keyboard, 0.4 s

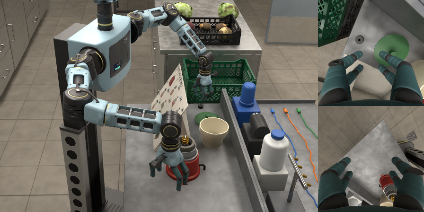R 56 973 1040, 0 100 0, -80 0 59, 90, tips 18 -53 131, 19 53 131, -19 53 131, -19 -53 131. L 264 1180 1909, -1 100 -1, 54 0 -84, 36, tips 19 26 131, 19 -26 131, -19 -26 131, -19 26 131. Base. Camera 1292, 1 55 84, 100 -2 0

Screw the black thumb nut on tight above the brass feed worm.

R> x1 L> d5 f39 w34 e1 x5 thumb 0 -1 0 index 0 2 0 middle 0 2 0 ring 0 -1 0
